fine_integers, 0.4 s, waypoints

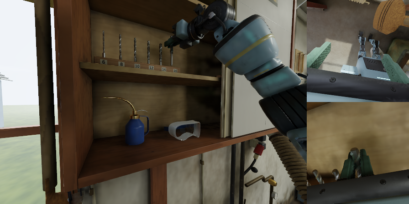R 548 -288 1734, 97 24 4, 24 -97 0, 12. L 352 252 1430, 0 0 -100, 0 -100 0, 110. Camera 130 -36 1487, 92 -39 -4, -39 -92 0
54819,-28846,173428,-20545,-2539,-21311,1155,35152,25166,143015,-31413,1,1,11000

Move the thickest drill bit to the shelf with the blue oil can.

46041,-30835,173037,-20533,-2533,-21319,0,35132,25199,143021,-31417,0,-4,11000
